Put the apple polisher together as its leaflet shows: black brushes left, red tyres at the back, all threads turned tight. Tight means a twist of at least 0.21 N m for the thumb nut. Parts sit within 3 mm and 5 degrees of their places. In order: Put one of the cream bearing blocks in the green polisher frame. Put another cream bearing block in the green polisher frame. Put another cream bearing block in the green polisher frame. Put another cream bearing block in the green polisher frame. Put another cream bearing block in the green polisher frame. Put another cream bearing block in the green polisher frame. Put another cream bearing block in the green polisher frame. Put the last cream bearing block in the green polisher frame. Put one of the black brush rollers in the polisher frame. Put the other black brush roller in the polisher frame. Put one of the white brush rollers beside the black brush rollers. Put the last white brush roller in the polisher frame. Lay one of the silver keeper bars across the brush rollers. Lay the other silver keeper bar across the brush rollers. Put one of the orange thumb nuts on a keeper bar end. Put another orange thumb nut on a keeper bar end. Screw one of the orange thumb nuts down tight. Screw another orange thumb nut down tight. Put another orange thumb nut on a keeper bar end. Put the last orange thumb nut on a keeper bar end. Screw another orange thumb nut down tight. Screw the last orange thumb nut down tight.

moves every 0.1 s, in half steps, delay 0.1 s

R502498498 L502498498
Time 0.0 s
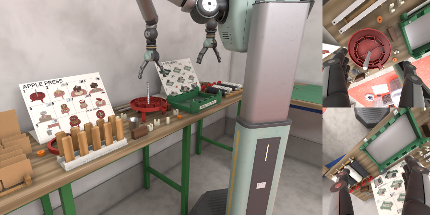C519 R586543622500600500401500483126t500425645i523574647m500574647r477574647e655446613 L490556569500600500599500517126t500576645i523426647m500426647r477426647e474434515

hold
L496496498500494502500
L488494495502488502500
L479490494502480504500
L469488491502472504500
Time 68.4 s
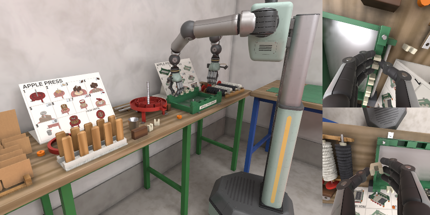C519 R599584634500600500441500419026t500478644i523518646m500522647r477518646e635482690 L529597614505600499420505560011t500514645i523489646m500486647r477490646e542494549

L500504496
hold
hold
L500498498
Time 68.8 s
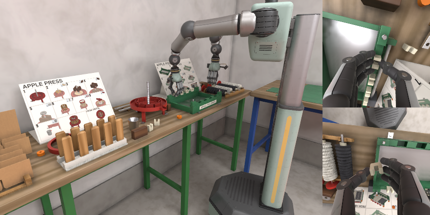C519 R599584634500600500441500419026t500478644i523518646m500522647r477518646e635482690 L530598614505600500420504560011t500514645i523489646m500486647r477491645e542495549

hold
hold
hold
hold
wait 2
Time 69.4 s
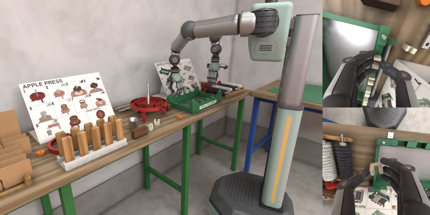C519 R599584634500600500441500419026t500478644i523518646m500522647r477518646e635482690 L529598614505600499420504560011t500514645i523489646m500486647r477490646e542494549

hold
Li500500499
Lt500498499i500500499m500503499
L500502496t500501500i500500501m500500501
Li500500501m500499500r500499500
Lt500501500i500499500
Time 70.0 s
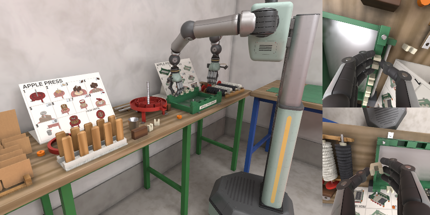C519 R599584634500600500441500419026t500478644i523518646m500522647r477518646e635482690 L529598614505600500420504560013t500515645i523488647m500485648r477490645e542495549

Lt500501500m500499499r500498500
Lt500502500i500498500m500498500r500497501
Lt500506500i500494500m500495500r500492501
Lt500507500i500491500m500494500r500487501
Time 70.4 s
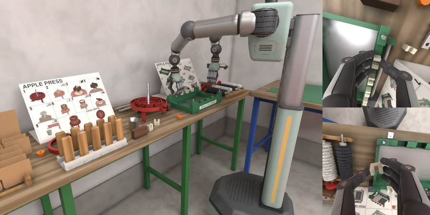C519 R599584634500600500441500419026t500478644i523518646m500522647r477518646e635482690 L529598614505600500420504560017t500517645i523486647m500482647r477489645e542495549

Li500493500m500496500r500486502
Lt500503500r500487502
Lm500500499r500497501
Lr500502500
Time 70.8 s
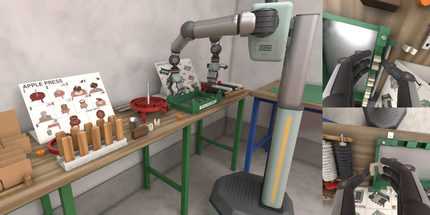C519 R599584634500600500441500419026t500478644i523518646m500522647r477518646e635482690 L529598614505600499420504560026t500522645i523480647m500479647r477475647e542495549

hold
hold
R501500490500502498500 L502496498
R500500480498508496500 Lr500501500
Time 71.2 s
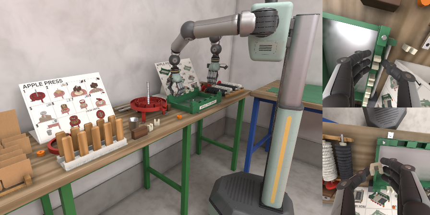C519 R599584633500600500441500419026t500478644i523518646m500522647r477518646e634482689 L529598614505600499420504560026t500523645i523479647m500479646r477478647e542495549

R497504457495516491500 L500490496
R493510435491526487500 L499482492
R490514421490530485500 L494472481
R491514417488532485500 L488462464
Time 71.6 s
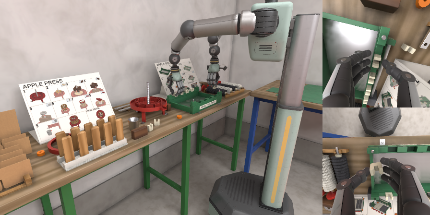C519 R598586623507600495430501428026t500478644i523518646m500522647r477518646e627484686 L529596613505600499420504560026t500523645i523479647m500479646r477479647e542494548

R495512431487528487500 L480460444t500501500i500499500m500499500r500499500
R497510453491518491500e477518485 L474464423
R501506476494510495500e489506493 L467472410i500499500
R501500490498504500500 L464482404
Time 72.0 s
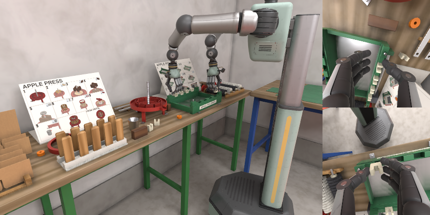C519 R597589610515598485419503442026t500478644i523518646m500522647r477518646e618489680 L523587598504600500420504560028t500523645i523479647m500478646r477478647e534487531

L464488402500500500500
L464494402
L464494404500500502500
L462494401
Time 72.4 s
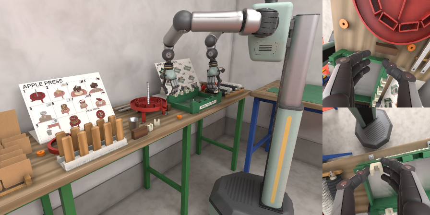C519 R597589610514598485419503442026t500478644i523518646m500522647r477518646e618489681 L515586577503600500420503560028t500523645i523478647m500478646r477478647e530484511

L462494401e496486421
L464494404
L464496402500498502500
L464498404
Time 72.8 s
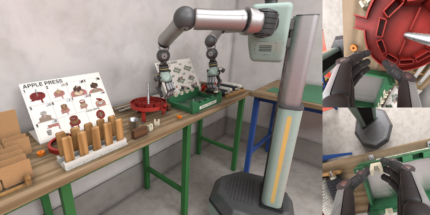C519 R597589610514598485419503442026t500478644i523518646m500522647r477518646e618489681 L507585558503600500420502560028t500523645i523478647m500478646r477478647e530482498

L464500404
L464504404
L466514406500500502500
L466522408e513506457
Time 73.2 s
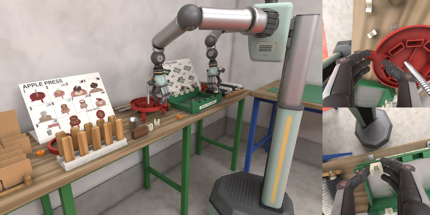C519 R597589610514598485419503442026t500478644i523518646m500522647r477518646e618489681 L498586535502600501420501559028t500523645i523478647m500478646r477478647e533482478

L467532412
L467538416500500502500
L471544418
L473538429
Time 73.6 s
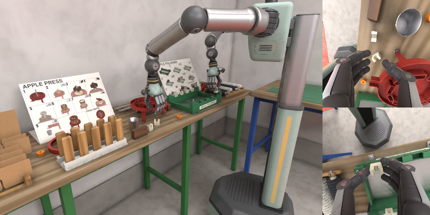C519 R597589610514598485419503442026t500478644i523518646m500522647r477518646e618489681 L491595516501600500420501559028t500523645i523478647m500478646r477478647e536486471

L482528446500500502500
L488516464
L496506483
hold
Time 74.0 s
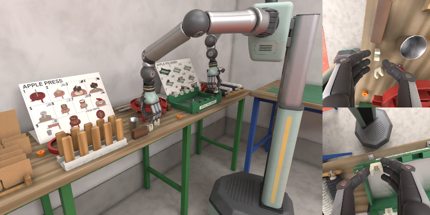C519 R597589610514598485419503442026t500478644i523518646m500522647r477518646e618489681 L487600508501600501420500559028t500523645i523478647m500478646r477478647e537488468

L502498500
hold
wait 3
L504496502
R504500502 L505496507
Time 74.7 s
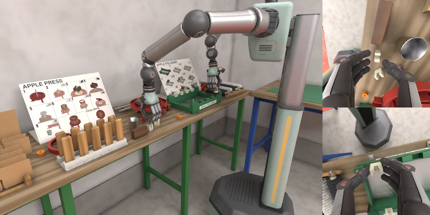C519 R597589610514598485419503442026t500478644i523518646m500522647r477518646e618489681 L487600507501600500420500559028t500523645i523478647m500478646r477478647e537488468

R506500505
hold
hold
hold
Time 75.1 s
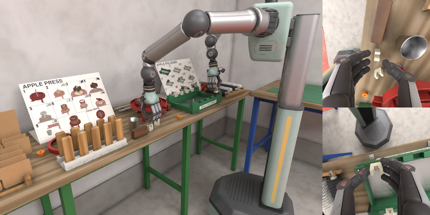C519 R597589611514598485419503442026t500478644i523518646m500522647r477518646e619489681 L488600508501600500420500559028t500523645i523478647m500478646r477478647e537488468

hold
R502500500
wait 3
R498508500496498502500 L504502502493500507500
R494516501494496501500 L504510504485500512500
R494520503492494501500 L503520506476502518500
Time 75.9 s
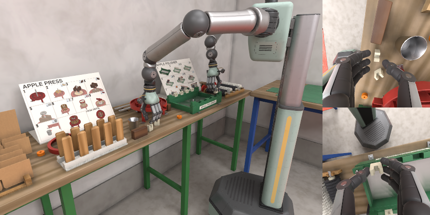C519 R597590610514598484419502441026t500478644i523518646m500522647r477518646e619490681 L488601508497600497420500559028t500523645i523478647m500478646r477478647e537488468

R494520503492494501500 L503526508474502519500t500498500i500502500m500501500r500502500e486524541
R496516504494498499500 L503528506482502514500t500494500i500505500m500505500r500505500
R498512502496500500500 L504526502i500505500m500508500r500509500
R500508500498500500500 L504518498498500502500t500494500i500505500m500506500r500505500
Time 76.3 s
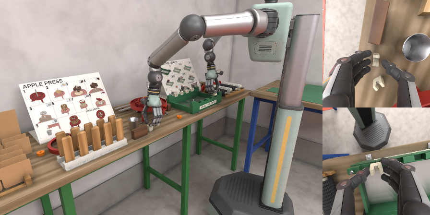C519 R595595611515597479421499439026t500478644i523518646m500522647r477518646e621494682 L488607509487598482420500560020t500520645i523482647m500482646r477482647e534492475

R502506500 L502512498t500494500i500505500m500505500r500505500
R502504500 L502504500i500505500m500504500r500504500
R502504502504500504500 Lt500497499i500502500m500501500r500502500
R504504498511500511500 Lt500495498i500502499m500503499r500503499
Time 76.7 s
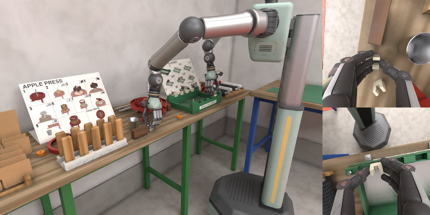C519 R595596611515597479421499439026t500478644i523518646m500522647r477518646e621494682 L488609509487597482420500560011t500515645i523487647m500486647r477487647e534494476

R509504495516500516500 Lt500497498m500502499
R511504491520500518500 Lt500497499m500503499
R509504491520500520500
R509504491518500518500 Lt500498500
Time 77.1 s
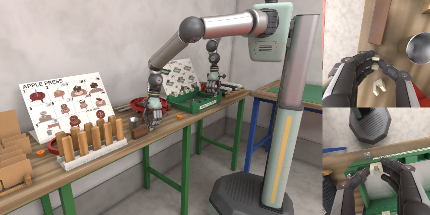C519 R596597610501600493421496438026t500478644i523518646m500522647r477518646e616495679 L488609509487597482420500560010t500513644i523488646m500486647r477489646e534493476

R509500493515500514500
hold
R504498498502500502500
hold
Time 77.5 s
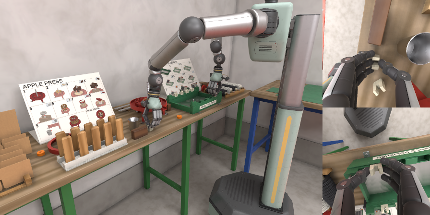C519 R597597609495600499422496438026t500478644i523518646m500522647r477518646e612496675 L488609509487597482420500560010t500513645i523488646m500486647r477489646e534493476

hold
R502502500
R502504500
hold
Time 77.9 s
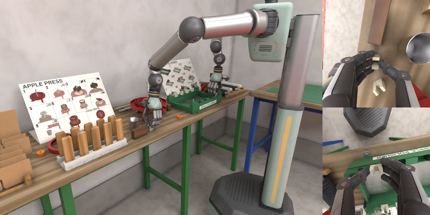C519 R597598609495600499422495438026t500478644i523518646m500522647r477518646e612496675 L488609509487597482420500560010t500513645i523488646m500486647r477489646e534493476

Lm500504499r500501500
R502504500
Li500501500
Lt500497499
Lr500501500
R502502500t500502500m500495498
